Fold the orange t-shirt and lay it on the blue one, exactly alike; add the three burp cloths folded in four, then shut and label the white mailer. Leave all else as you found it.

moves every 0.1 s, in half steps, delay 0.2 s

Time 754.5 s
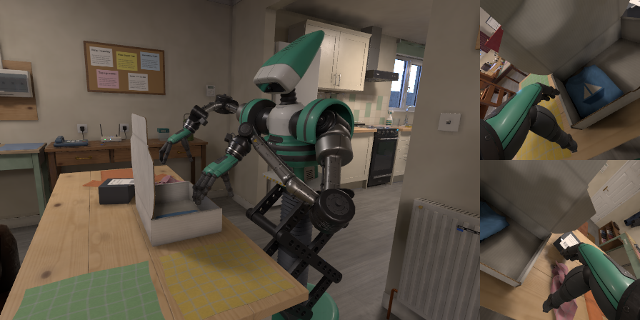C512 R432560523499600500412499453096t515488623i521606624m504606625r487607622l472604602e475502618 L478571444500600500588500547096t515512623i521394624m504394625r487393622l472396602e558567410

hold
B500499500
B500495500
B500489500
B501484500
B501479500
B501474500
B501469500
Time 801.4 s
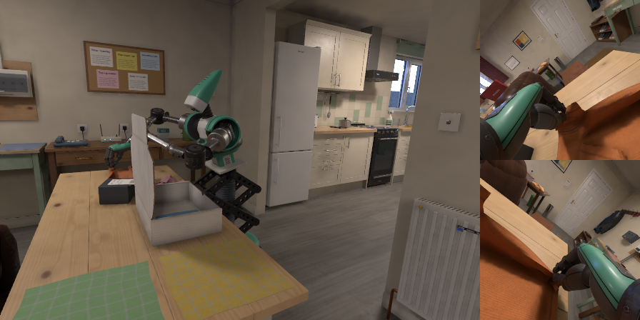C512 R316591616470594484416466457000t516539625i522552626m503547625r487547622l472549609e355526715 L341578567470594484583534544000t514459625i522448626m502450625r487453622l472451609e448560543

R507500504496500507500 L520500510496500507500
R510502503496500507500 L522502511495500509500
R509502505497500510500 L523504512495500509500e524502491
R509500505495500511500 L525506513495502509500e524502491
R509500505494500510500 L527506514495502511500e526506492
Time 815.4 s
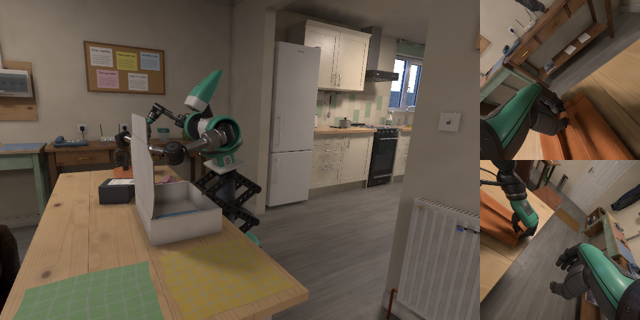C512 R343560677500600500411500454034t515522625i521571625m504571625r488571622l473573610e387538767 L333597628500600500546500411011t515469625i521443626m504442626r488441622l472439609e417563573

L503508495t500492499i500508498m500506499r500506500l500504500
Lt500492499m500506499r500506500l500504500
L501506498t500498499r500506500l500505500
Lt501490497i499507498m501503499l500506500
Lt503475491i498514495m501506497l500505500
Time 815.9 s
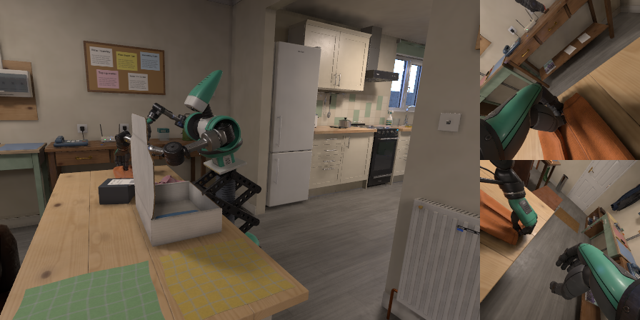C512 R343560677500600500411500454034t515522625i521571625m504571625r488571622l473573610e387538767 L334597627500600500546500411000t515464626i522449626m503449626r487450622l472445609e417564572

Lt505463483i497520491m501509495
Lt506459479i497523489m501510494
hold
Lm501511494
Li497524488
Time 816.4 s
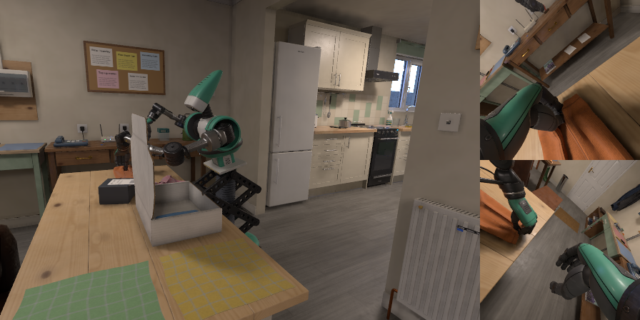C512 R343560677500600500411500454034t515522625i521571625m504571625r488571622l473573610e387538767 L334597627500600500546500411000t514461625i522450626m504450625r487453622l472451609e417564572

hold
Lt507461479
Li497524488
L499498497
L500486496
L502476497502500501500
L502470497
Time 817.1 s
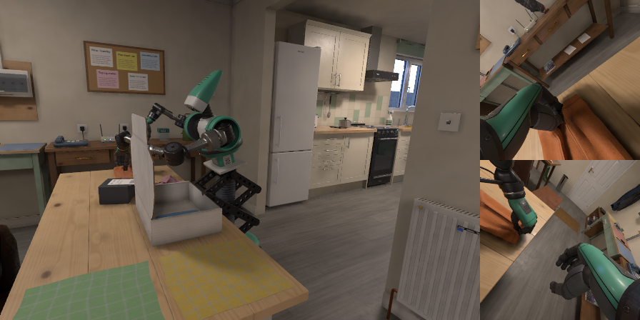C512 R343561677500600500411500454034t515522625i521571625m504571625r488571622l473573610e387538767 L334597626500600500546500411000t513461625i521450626m502451625r487453622l472451609e417564572

L503468495502500501500
L504464493502500501500
L505462491502500501500
L506462490503500502500
L508460486504500500500
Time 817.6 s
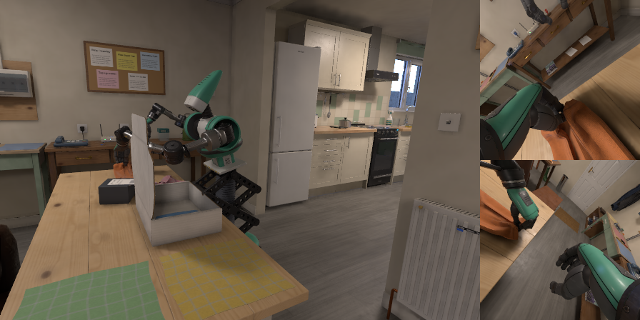C512 R343560677500600500411500454034t515522625i521571625m504571625r488571622l473573610e387538767 L334589625499600501546502411000t513460625i522450626m502451625r487453622l472451609e418561570

L509458485504500500500
R500500500 L510460483503500502500
L512462479503500502500
L513462478503500502500
L516464474503500502500
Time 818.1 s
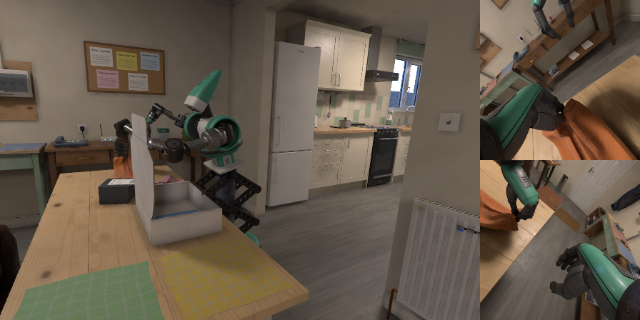C512 R343561677500600500411500454034t515522625i521571625m504571625r488571622l473573610e387538767 L336578621498600505546505412000t513460625i522450626m502451625r487453622l472451609e419558567

L519466472504500500500e516490477
L519468469504500500500e517490475
L518470466505500503500e518494478
L518476466e520498479
L520482468503500502500
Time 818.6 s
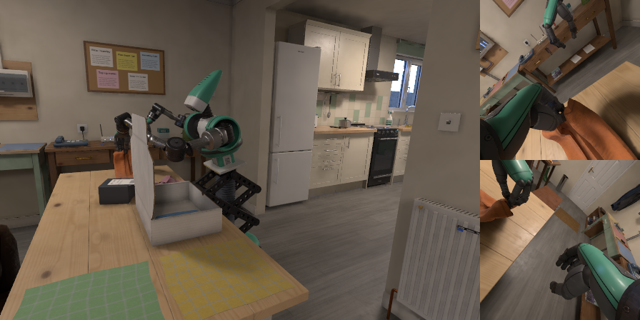C512 R343561677500600500411500454034t515522625i521571625m504571625r488571622l473573610e387538767 L340568614496600509546510412000t513460625i522450626m502451625r487453622l472451609e423556561

L520488468504500500500
L518490466504500500500
L517490468503502502500
L518492471503502502500
L517494473
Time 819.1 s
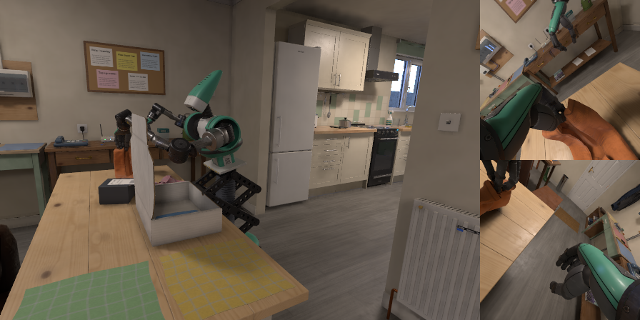C512 R343561677500600500411500454034t515522625i521571625m504571625r488571622l473573610e387538767 L345564605494599512546514413000t513460625i522450626m502451625r487453622l472451609e428556555

L517496473502500501500
L515498476
L510500483503500499500
hold
hold
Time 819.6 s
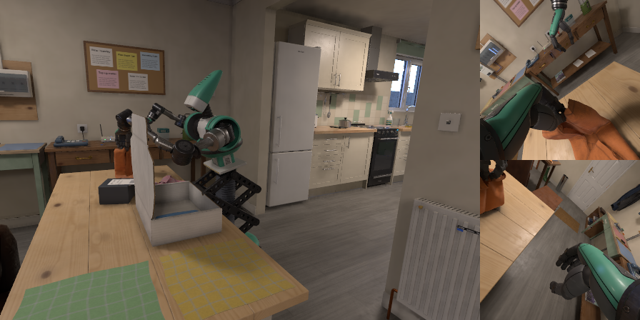C512 R343561677500600500411500454034t515522625i521571625m504571625r488571622l473573610e387538767 L349562597492599515546517413000t513460625i522450626m502451625r487453622l472451609e433558551

hold
hold
hold
L506500490
L512500479501500503500
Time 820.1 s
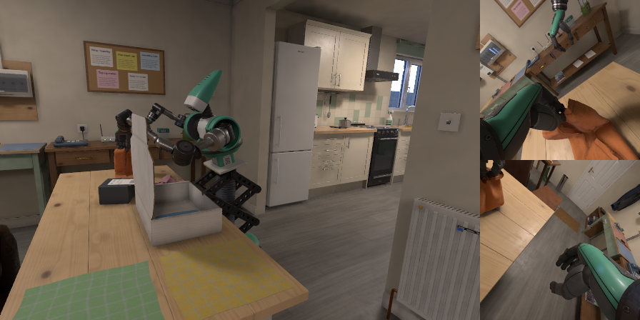C512 R343561677500600500411500454034t515522625i521571625m504571625r488571622l473573610e387538767 L350563597493599516546517413000t513460625i522450626m502451625r487453622l472451609e433558551

L517502473
L518504471502500501500
L519508469
L520510468502500501500
L519510465503500502500
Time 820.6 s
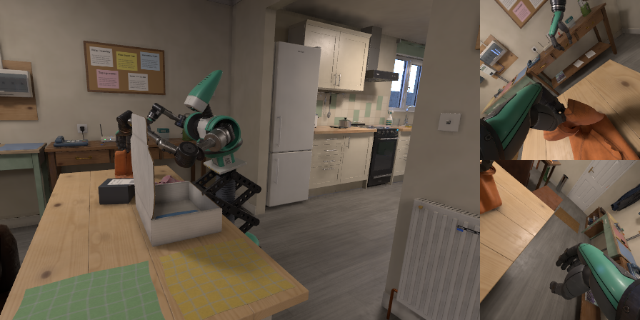C512 R343561677500600500411500454034t515522625i521571625m504571625r488571622l473573610e387538767 L353563590491598517546519413000t513460625i522450626m502451625r487453622l472451609e437559549

L521512466e530504485
L521516466502500501500e531504484
L521518466502500501500
L522522464502500501500
L521524466502500501500
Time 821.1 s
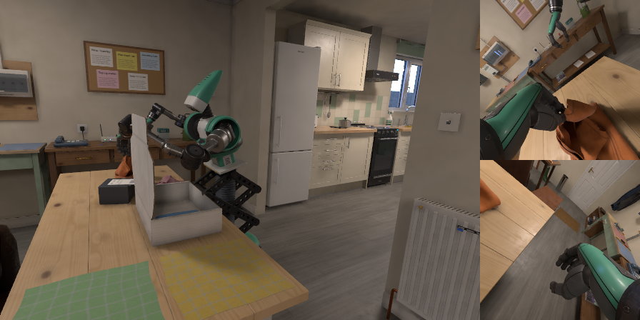C512 R343561677500600500411500454034t515522625i521571625m504571625r488571622l473573610e387538767 L358567582490598518545521413000t513460624i522450626m502451625r487453622l472451609e445561545

L520530468503500499500
L519532469503500502500
L517532473
L515532476502500501500
L512532479503500499500
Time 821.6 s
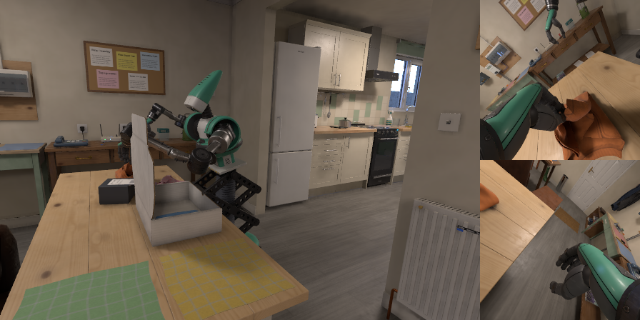C512 R343561677500600500411500454034t515522625i521571625m504571625r488571622l473573610e387538767 L364575572488597521545524414000t513460624i522450626m502451625r487453622l472451609e453565542

L510532483503500499500
L509530485502500501500
L508530486502500501500
L508528491502500501500
L507524492502500501500
